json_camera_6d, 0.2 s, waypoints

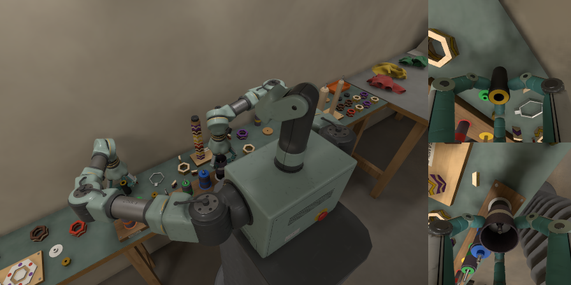R 29 86 1069, 7 72 69, 51 57 -65, 50, tips 0 -33 139, 29 16 136, -28 16 136. L -402 194 1094, 7 72 69, -35 -63 69, 31, tips 0 23 133, 21 -12 132, -21 -12 132. Base. Camera 924, -7 -72 -69
{"right": {"position": [0.029, 0.086, 1.069], "rotation": [0.859, -0.397, 0.325, 0.508, 0.571, -0.645], "gripper": 0.050, "thumb": [0.000, -0.033, 0.139], "index": [0.029, 0.016, 0.136], "middle": [-0.028, 0.016, 0.136]}, "left": {"position": [-0.402, 0.194, 1.094], "rotation": [-0.933, 0.294, -0.206, -0.351, -0.633, 0.689], "gripper": 0.031, "thumb": [0.000, 0.023, 0.133], "index": [0.021, -0.012, 0.132], "middle": [-0.021, -0.012, 0.132]}, "base": [0.000, 0.000, 0.000]}

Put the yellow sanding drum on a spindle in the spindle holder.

{"right": {"position": [0.032, 0.113, 1.095], "rotation": [0.859, -0.396, 0.325, 0.508, 0.572, -0.644], "gripper": 0.035, "thumb": [0.000, -0.027, 0.137], "index": [0.020, 0.012, 0.133], "middle": [-0.020, 0.012, 0.132]}, "left": {"position": [-0.403, 0.194, 1.094], "rotation": [-0.934, 0.293, -0.206, -0.351, -0.633, 0.690], "gripper": 0.024, "thumb": [0.000, 0.020, 0.133], "index": [0.018, -0.010, 0.132], "middle": [-0.017, -0.010, 0.132]}, "base": [0.000, 0.000, 0.000]}
